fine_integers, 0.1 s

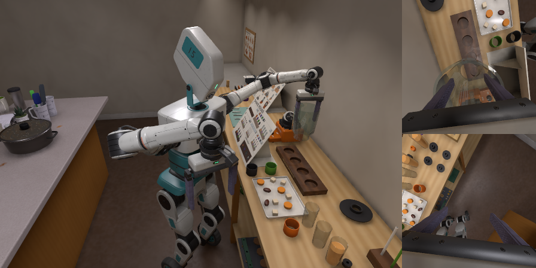R 430 -359 362, 0 0 -100, -42 -91 0, 128. L 420 500 278, 0 0 -100, -79 -62 0, 90. Base. Camera 777 -809 932, -56 65 -51, 77 64 -2
43023,-35949,36181,30641,-6738,5,12800,42048,50019,27821,28249,-13696,-68,9043,0,0,0

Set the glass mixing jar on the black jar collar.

42974,-35994,36186,30648,-6738,14,12800,41997,49974,28105,28267,-13706,-104,10499,0,0,249
